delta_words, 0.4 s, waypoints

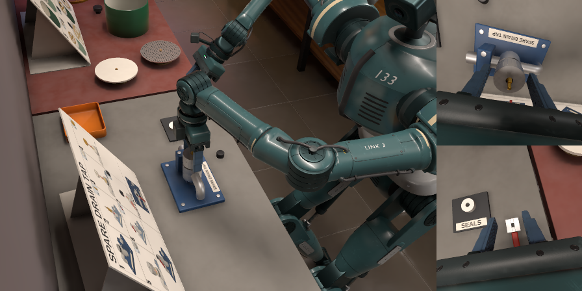R -38 868 1173, -60 76 -23, -35 0 94, 44. L -13 835 847, 1 100 0, 34 0 -94, 66. Base. Camera 1715, 4 68 73, 100 -6 0

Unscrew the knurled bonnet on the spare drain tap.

R down 1 tipaway 0 L down 1 cw 45 close 28 B500500500
